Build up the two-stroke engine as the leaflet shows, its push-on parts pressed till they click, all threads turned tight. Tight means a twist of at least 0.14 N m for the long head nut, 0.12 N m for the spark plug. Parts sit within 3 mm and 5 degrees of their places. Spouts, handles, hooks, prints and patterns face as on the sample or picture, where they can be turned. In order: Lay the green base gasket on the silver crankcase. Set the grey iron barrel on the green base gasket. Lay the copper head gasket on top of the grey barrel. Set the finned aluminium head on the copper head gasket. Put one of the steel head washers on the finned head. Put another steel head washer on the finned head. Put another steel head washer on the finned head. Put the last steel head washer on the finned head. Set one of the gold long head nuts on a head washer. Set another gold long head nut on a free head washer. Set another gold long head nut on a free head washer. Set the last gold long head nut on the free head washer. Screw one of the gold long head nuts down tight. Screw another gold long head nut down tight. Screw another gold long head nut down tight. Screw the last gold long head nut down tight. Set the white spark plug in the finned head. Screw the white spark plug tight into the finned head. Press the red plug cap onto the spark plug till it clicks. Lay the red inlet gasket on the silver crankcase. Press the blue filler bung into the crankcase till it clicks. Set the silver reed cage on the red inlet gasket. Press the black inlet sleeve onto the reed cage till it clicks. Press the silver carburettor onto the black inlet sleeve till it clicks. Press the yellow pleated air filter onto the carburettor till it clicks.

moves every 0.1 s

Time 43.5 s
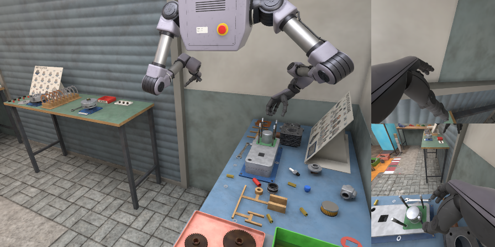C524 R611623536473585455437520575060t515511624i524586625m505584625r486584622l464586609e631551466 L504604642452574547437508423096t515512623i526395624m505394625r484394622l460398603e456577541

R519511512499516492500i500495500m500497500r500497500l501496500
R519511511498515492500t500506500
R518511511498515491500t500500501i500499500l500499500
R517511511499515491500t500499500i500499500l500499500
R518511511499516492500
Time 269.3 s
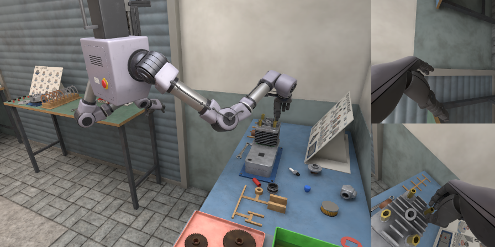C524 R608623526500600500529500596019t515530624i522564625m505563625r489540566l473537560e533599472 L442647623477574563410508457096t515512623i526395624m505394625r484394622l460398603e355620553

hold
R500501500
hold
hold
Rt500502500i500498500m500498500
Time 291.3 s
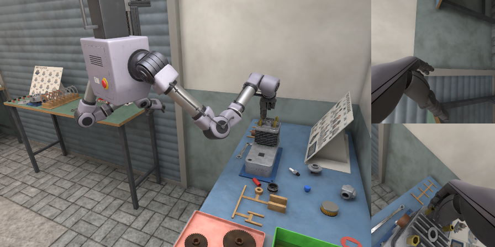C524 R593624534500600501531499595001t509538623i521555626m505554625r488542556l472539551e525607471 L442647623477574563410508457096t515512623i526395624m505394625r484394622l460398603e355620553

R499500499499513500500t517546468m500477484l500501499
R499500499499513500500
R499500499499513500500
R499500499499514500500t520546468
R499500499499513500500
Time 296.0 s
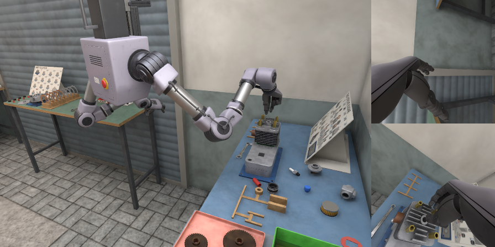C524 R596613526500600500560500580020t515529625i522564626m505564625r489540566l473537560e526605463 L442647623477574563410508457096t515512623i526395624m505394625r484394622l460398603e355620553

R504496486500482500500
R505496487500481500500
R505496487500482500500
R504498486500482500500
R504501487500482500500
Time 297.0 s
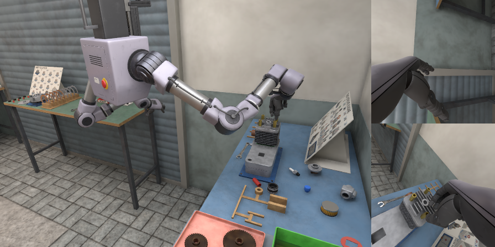C524 R600615512500600500499500600020t515529625i522564626m505564625r489540566l473537560e535591453 L441647623477574563410508457096t515512623i526395624m505394625r484394622l460398603e355620553

R502512496500494500500
R501509498
R500503499
hold
hold
hold
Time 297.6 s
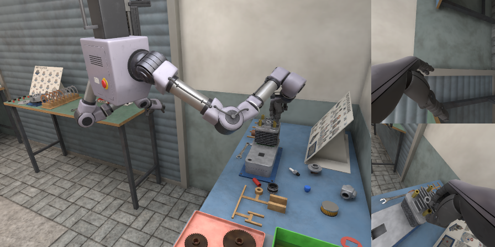C524 R600618511500600500495500600020t515529625i522564626m505564625r489540566l473537560e535592454 L442647623477574563410508457096t515512623i526395624m505394625r484394622l460398603e355620553

R500505500
R500509500
R500511501
R499511501499499500500
R492506501
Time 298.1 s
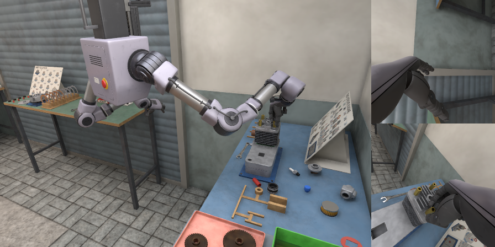C524 R600622511500600499494501600020t515529625i522564626m505564625r489540566l473537560e534594455 L442647623477574563410508457096t515512623i526395624m505394625r484394622l460398603e355620553

R485502500
R486500493
R496500488
R521499492
R539500501
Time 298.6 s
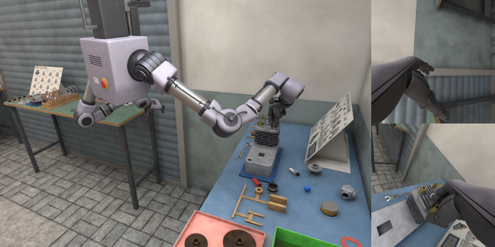C524 R601623509499600500494500600024t515529625i522566626m505569627r489540566l473537560e533593451 L441647623476574563410508457096t515512623i526395624m505394625r484394622l460398603e355620553

R532499513m500492498
R510498521
R479500516500501499500
R460501503
R469501486500500500500
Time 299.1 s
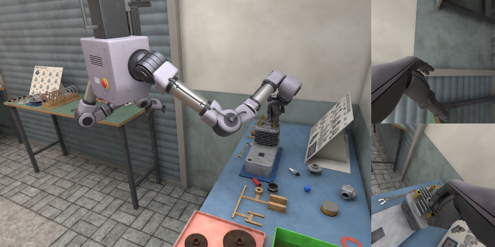C524 R597622513501600499495501600023t512526625i522564626m505563625r489540566l473537560e533595456 L442647623477574563410508457096t515512623i526395624m505394625r484394622l460398603e355620553

R488501478t507506499
R521500484
R541499497t501501500
R534499513
R509499522
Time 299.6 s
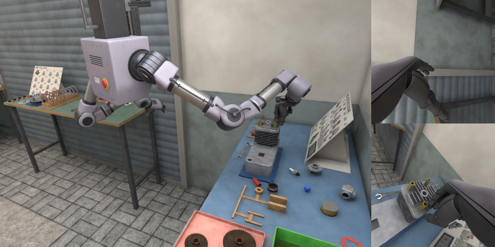C524 R607622512500600500495500600020t515530625i522565626m505564625r489540566l473537560e536592461 L442647623477574563410509457096t515512623i526395624m505394625r484394622l460398603e355620553

R478501515
R460501502
R469500486t501501500
R490501479t505506499
R522500484
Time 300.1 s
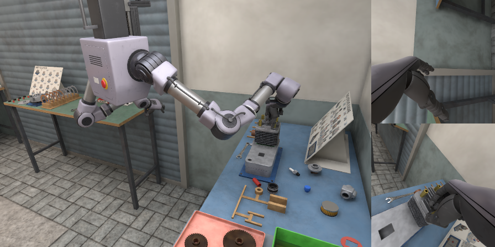C524 R596623508500600499495501600021t515530625i522564626m505566626r489540566l473537560e531593448 L441647623476574563410508457096t515512623i526395624m505394625r484394622l460398603e355620553

R541499497t500501500
R533498513
R509498522t499500500
R478501516
R459502503
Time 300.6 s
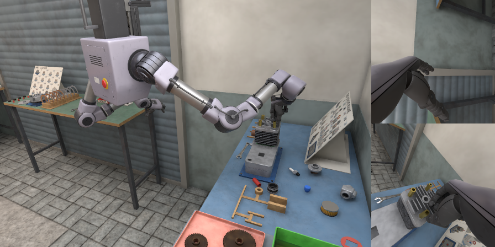C524 R601622515501600499495501600023t509526625i522564626m505564625r489540566l473537560e535594461 L442647623477574563410508457096t515512623i526395624m505394625r484394622l460398603e355620552

R469501486
R489501479t508506500
R521500484t502502500
R541499497
R532498513
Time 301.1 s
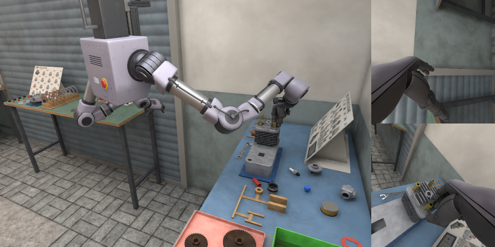C524 R605623510500600500495500600021t515530625i522567626m505564626r489540566l473537560e535592456 L441647623476574563410508457096t515512623i526395624m505394625r484394622l460398603e355620552

R509499522
R478501516
R460501502
R469501485
R489501479t506506499
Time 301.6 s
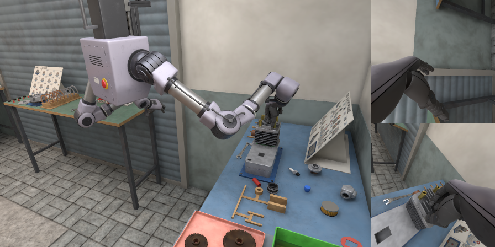C524 R595623511501600499495501600020t515529625i522564626m505563625r489540566l473537560e531595451 L441648622476574563410508457096t515512623i526395624m505394625r484394622l460398603e355620553

R521499484
R541499497
R533499513
R509499522t499500500
R478501516
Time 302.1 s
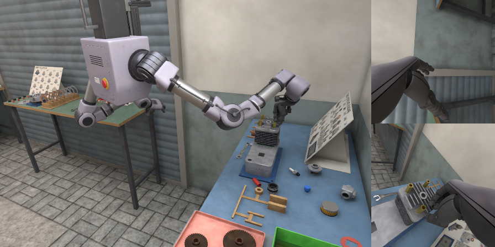C524 R605622515500600500495500600019t515530624i522564626m505564625r489540566l473537560e537593463 L442647623477574563410508457096t515512623i526395624m505394625r484394622l460398603e355620552

R462501504
R480501492t502501500
R502501489t508506500
R512499493t503502500
R507499497t500501500
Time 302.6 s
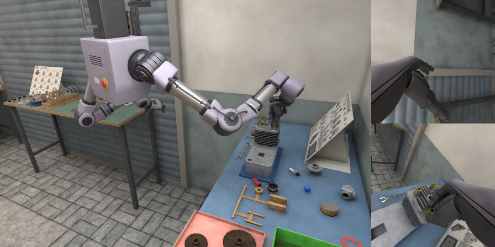C524 R601622511500600500495500600019t516530625i522564626m505563625r489540566l473537560e533594455 L442647623477574563410508457096t515512623i526395624m505394625r484394622l460398603e355620553

Rt499500500
hold
hold
hold
R492499500
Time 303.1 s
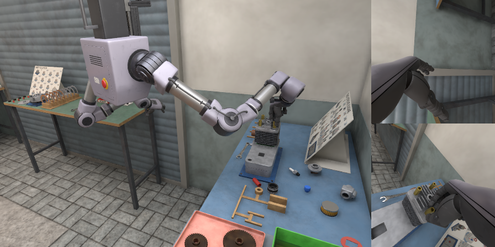C524 R600623511500600500495500600019t515530625i522564626m505563625r489540566l473537560e533594455 L442647623477574563410508457096t515512623i526395624m505394625r484394622l460398603e355620553

R485500500
R487501493
R497500488
R521499492
R539500500m500498499
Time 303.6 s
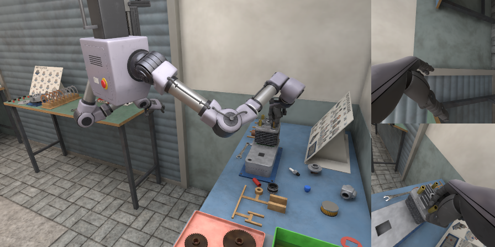C524 R601623509500600500495500600023t515530625i522567626m505568627r489540566l473537560e533593451 L441647623476574563410508457096t515512623i526395624m505394625r484394622l460398603e355620553

R531499513
R509498522
R478500516
R459501503
R469501485
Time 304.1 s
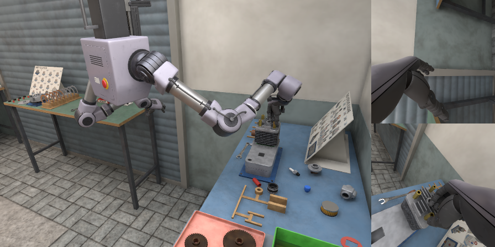C524 R597622513501600499495501600023t511526625i522564626m505564625r489540566l473537560e533595456 L442647623477574563410508457096t515512623i526395624m505394625r484394622l460398603e355620553

R489502478t508506499
R522500485t502502499
R541499498
R534499513
R508499521
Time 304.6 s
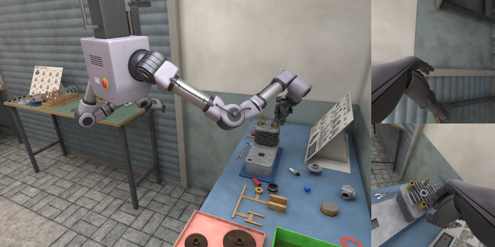C524 R607622512500600500495500600020t515530624i522565626m505564625r489540566l473537560e537592462 L442647623477574563410509457096t515512623i526395624m505394625r484394622l460398603e355620553

R477501515
R459501503
R469500486
R490501479t505507500
R522500485t501502500
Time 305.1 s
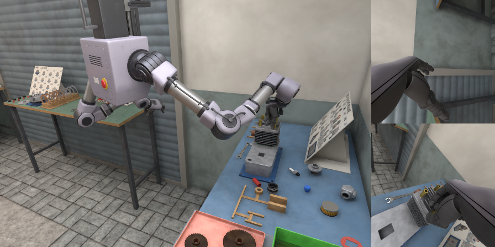C524 R597623508500600499495501600021t515530624i522564626m505567626r489540566l473537560e531593448 L441647623476574563410508457096t515512623i526395624m505394625r484394622l460398603e355620553

R541499497
R532499513
R509498522
R478500516
R461501504
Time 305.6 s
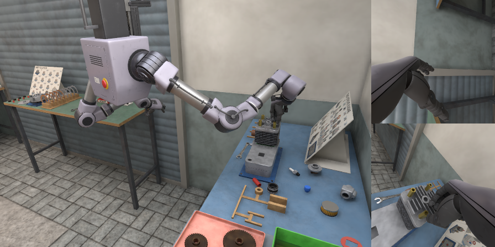C524 R601622515501600499495501600022t509528624i522564626m505564625r489540566l473537560e535594461 L442647623477574563410508457096t515512623i526395624m505394625r484394622l460398603e355620552

R480501492t501500500
R502502489t510506500
R511500493t503503500
Rt501501500
Rt499500500
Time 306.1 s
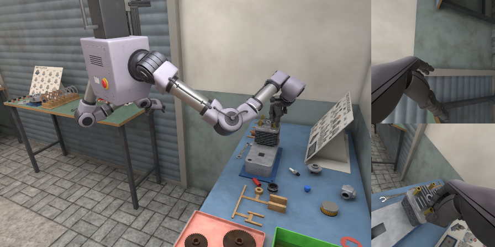C524 R601622511500600500495500600019t516530624i522564626m505564625r489540566l473537560e534594455 L442647623477574563410508457096t515512623i526395624m505394625r484394622l460398603e355620553

hold
hold
R501500500
R500502500
R500504500
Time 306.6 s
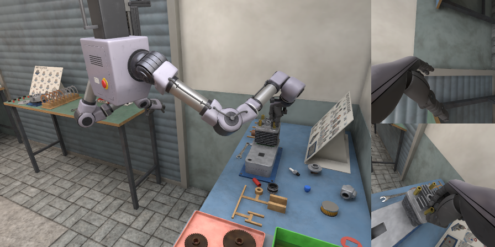C524 R601623511500600500495500600019t515530624i522564626m505564625r489540566l473537560e534594455 L442647623477574563410508457096t515512623i526395624m505394625r484394622l460398603e355620553

R500504500
hold
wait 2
Rt500503500i500496500m500497500
Rt500505500i499494500m500495500
Ri499494500
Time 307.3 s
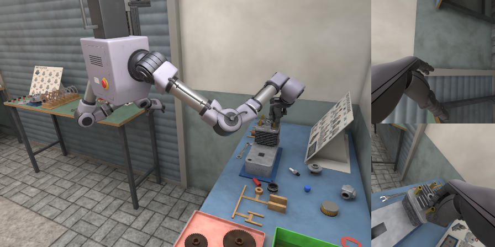C524 R601624511500600500495500600016t515531624i522562626m505562625r489540566l473537560e533594456 L441647623477574563410508457096t515512623i526395624m505394625r484394622l460398603e355620553

Rt500505500i499494500m500495500
Rt500505500i500498499m500495500
Rt500499500i500499499m500495500
Rt500499499m500495500
Rt501512496i499492498m500496498l500500499
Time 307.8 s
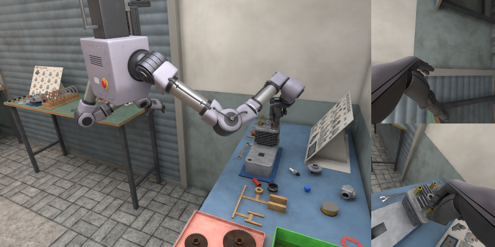C524 R601624511500600500495500600009t515534625i522559626m505555626r489540566l473537560e533594456 L441647623477574563410508457096t515512623i526395624m505394625r484394622l460398603e355620553

Rt504532487i499482494m500488493r500500497l500500498
Rt506540480i498478491m500483489l500500497
R500500500501500500500t506538480i498478490m500484490r500500497
R500500500i498477490r500500497l500500497
hold
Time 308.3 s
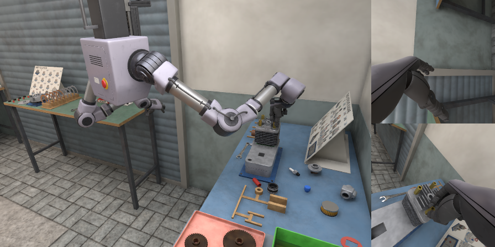C524 R601624511500600501495500600004t514538624i521558626m505554625r489540562l473537556e533594455 L442647623477574563410508457096t515512623i526395624m505394625r484394622l460398603e355620553

Rr500500497l500500498
Rr500500497l500500498
R500500501499503500500
R500500501500508500500i498477489r500501497l500501498
R500500500500511500500
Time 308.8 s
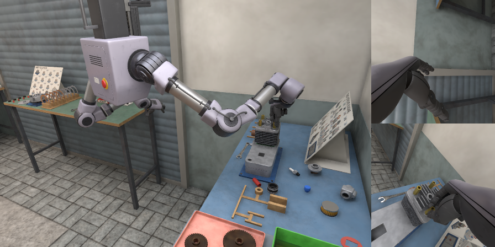C524 R601624511500600500501500600003t514537624i521558626m505554625r488541558l473537553e532594454 L441647623477574563410508457096t515512623i526395624m505394625r484394622l460398603e355620553

R500500500500512500500t508541476i498475487m500482488l500501498
R500500500500513500500t508540477i498475488m500482489r500501499
R500500500500513500500t508537481i498478490m500484491l500501499
R500500500500512500500r500501499l500501499
R500500500500513500500t510537480r500501499
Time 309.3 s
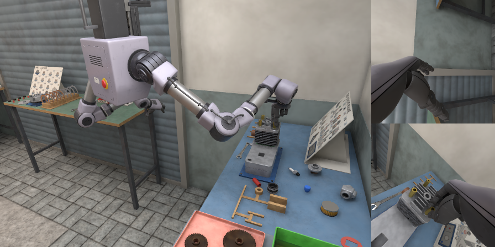C524 R601624511500600501524499597003t512537624i521557626m505554625r488542556l472539551e529596448 L441647623476574563410508457096t515512623i526395624m505394625r484394622l460398603e355620553

R500500500499513500500m500484490l500501499
R500500500499513500500l500501500
R500500500500512500500t512541476i498476488m500481488
R500500500500512500500t513545471i498474486m500479486
R500500500500513500500t514548466i498472484m500477484
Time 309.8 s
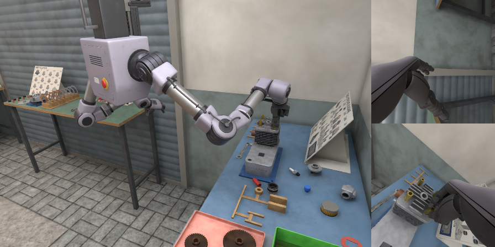C524 R601624511500600500544500590003t511538624i521556625m505554625r488543555l472540551e526598446 L441647623476574563410508457096t515512623i526395624m505394625r484394622l460398603e355620553

R500500500500513500500
R500500500500513500500
R500500500500513500500t517545470i498474486m500478485
R500499502500513500500i498470484m500490494
R500499502499513500500t518544469i498468482m500490494
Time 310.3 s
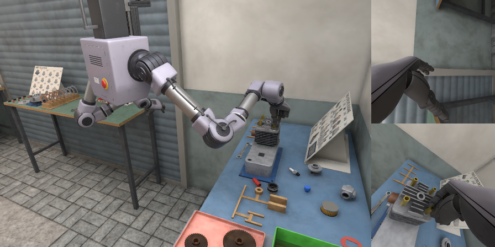C524 R601624511500600501566499575000t508541622i521557625m505546621r488543555l472540551e523601445 L441647623477574563410508457096t515512623i526395624m505394625r484394622l460398603e355620553

R500499502499512500500t519545468
R500499502500512500500
R500499502500511500500
R500499502500508500500
R500499502500505500500
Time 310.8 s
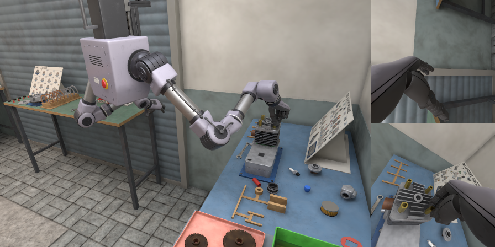C524 R600624511500600501580500560000t509541622i521558626m505546621r488543555l472540551e521604449 L441647623476574563410508457096t515512623i526395624m505394625r484394622l460398603e355620553

R500499502499504500500t520545467i498467481m500491494
R500499502499504500500
R500499502500505500500
R500499502500505500500
R500499502500504500500t521545466i498468482m500492495
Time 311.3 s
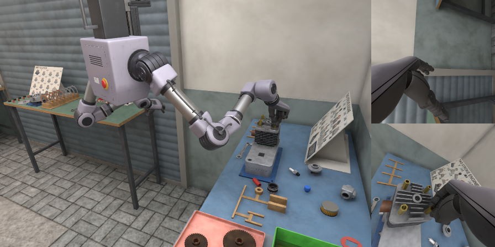C524 R600624511500600501585500553000t509541622i521558626m505546621r488543555l472540551e520606451 L441647622476574563410508457096t515512623i526395624m505394625r484394622l460398603e355620553

R500500501500499500500
hold
hold
Ri498467481m500494496
hold
R500500501500501500500
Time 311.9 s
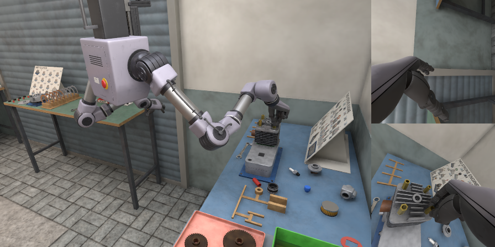C524 R600624511500600501584499554000t510541622i521558626m505546621r488543555l472540551e520605450 L441647623477574563410508457096t515512623i526395624m505394625r484394622l460398603e355620553

R500500502500505500500
R500500502499509500500
R501500502499510501500i498466480m500495497
R501500502500509501500
R501500502500505500500
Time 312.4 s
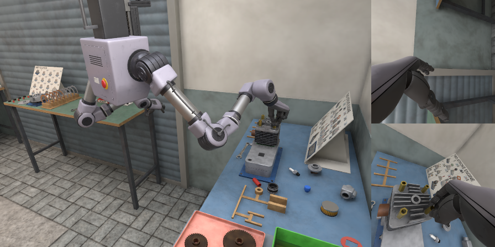C524 R600624511500600501590500543000t510541622i521558626m505546622r488543555l472540551e519608453 L441647623476574563410508457096t515512623i526395624m505394625r484394622l460398603e355620552

hold
hold
R501499502t515533482i498476489m500497498
Rt504508497i499494498m500499499
Rt500499500i500501500m500501500
R500499501
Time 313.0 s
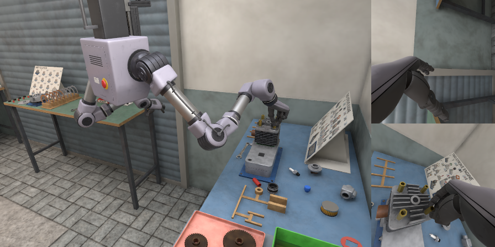C524 R601624511500600501591499542000t509538623i522560626m505546622r488543555l472540551e519608454 L441647623477574563410508457096t515512623i526395624m505394625r484394622l460398603e355620553

Rt501500500m500501500
Ri500500499m500501500
Rt501498499i500503499m500504500
R500500502t502494500i501506499m500513501r500498504l500499503
Rt503494501i501507499m500518502r500497506l500499504
Rt504494502i500503500m500518503r500497507l500499504
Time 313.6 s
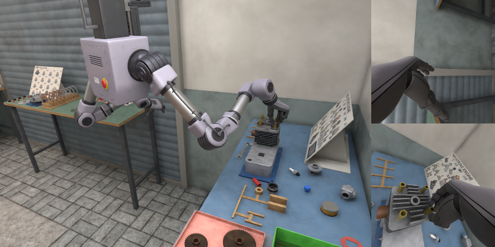C524 R601624511500600501591499542015t512533623i522566625m505559623r488541559l472539553e519608454 L441647623477574563410508457096t515512623i526395624m505394625r484394622l460398603e355620553

Ri500499500m500509502r500499506l500499505
Ri500496500m500500501r500500505
Rt501500500i500497500m500496501l500499503
R500498500l500499502
R500490500
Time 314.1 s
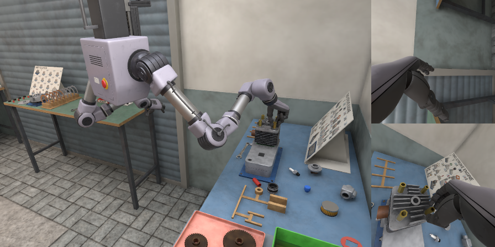C524 R600623511500600501591500542020t515530624i522564625m505565625r489540566l473538559e519608455 L441647623476574563410508457096t515512623i526395624m505394625r484394622l460398603e355620553

R500482500
R500486500
hold
hold
R500500500
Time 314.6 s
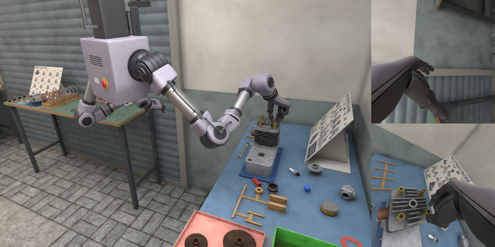C524 R600618511500600501591499542020t515530624i522564625m505564626r489540566l473537559e521607454 L441647623476574563410508457096t515512623i526395624m505394625r484394622l460398603e355620553

hold
Rt500496501i500506502m500497497
Rt500483502i502519503m500485485
Rt500469501i503532501m500481469
Rt500464498i503533498m500484459
Rt500474496i502522496m500494468
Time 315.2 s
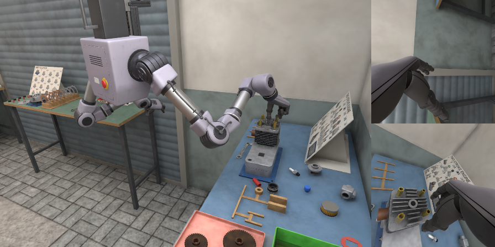C524 R600618511500600501591499542053t515501626i525595627m505544594r489540566l473537559e521607454 L441647623477574563410508457096t515512623i526395624m505394625r484394622l460398603e355620553

Rm500498483
Rm500499494
Ri500501500m500501496
Rm500501497
hold
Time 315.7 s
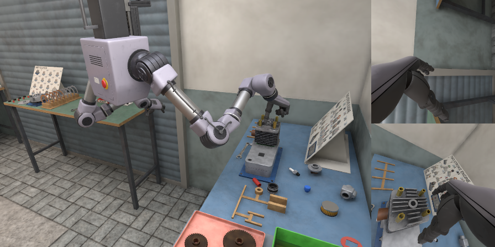C524 R600618511500600501591500542071t515488623i526605624m505543575r489540566l473537559e521607454 L441647623477574563410508457096t515512623i526395624m505394625r484394622l460398603e355620553

R502499495499502499500t500509501i499492501
R506497487496504497500t501512502i499489501
R509502479494506495500t500514501i499488500
R512514473493509494500t500512501i499490500
R512527471492510494500t500512500i499490500
